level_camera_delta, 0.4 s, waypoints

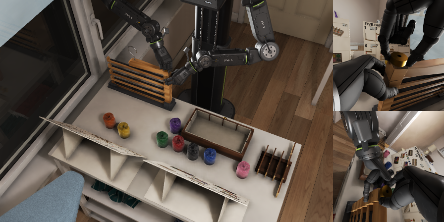R -40 1188 1167, 1 100 -1, 55 -1 -84, 13, tips 13 22 105, 12 57 105, 5 38 58, -8 35 53, -18 33 48. L -39 1254 1164, -68 64 35, 46 0 89, 23, tips 12 -20 104, 19 -55 106, 6 -55 105, -9 -36 47, -18 -35 43. Base. Camera 1463, -3 79 61, 100 4 0

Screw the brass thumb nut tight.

R500500500500500500501t488501499i512501500m500500499l500500500 L500500500500500500485t502481495i499511497m499507498r500501500l500500500 B500500500
